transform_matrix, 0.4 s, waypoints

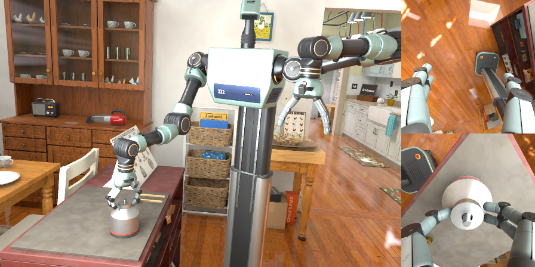R 571 -204 117, 1 -2 -100, 98 -19 1, 53, tips 0 -38 136, 12 32 131, -12 33 132. L 359 375 500, 0 0 -100, 0 -100 0, 126, tips 0 75 145, 12 -74 147, -12 -74 147. Base. Camera 1339 659 667, -81 -55 -21, -57 82 5
right matrix: 0.190 0.982 0.011 0.571 0.982 -0.190 -0.015 -0.204 -0.013 0.013 -1.000 0.117; gripper: 0.053; thumb: 0.000 -0.038 0.136; index: 0.012 0.032 0.131; middle: -0.012 0.033 0.132
left matrix: 1.000 0.000 -0.002 0.359 0.000 -1.000 -0.002 0.375 -0.002 0.002 -1.000 0.500; gripper: 0.126; thumb: 0.000 0.075 0.145; index: 0.012 -0.074 0.147; middle: -0.012 -0.074 0.147
base: 0.000 0.000 0.000

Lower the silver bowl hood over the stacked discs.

right matrix: 0.089 0.996 0.011 0.565 0.996 -0.089 -0.016 -0.208 -0.015 0.012 -1.000 0.148; thumb: 0.000 -0.035 0.133; index: 0.012 0.035 0.134; middle: -0.012 0.035 0.134
left matrix: 1.000 0.000 -0.002 0.359 0.000 -1.000 -0.001 0.375 -0.002 0.001 -1.000 0.500
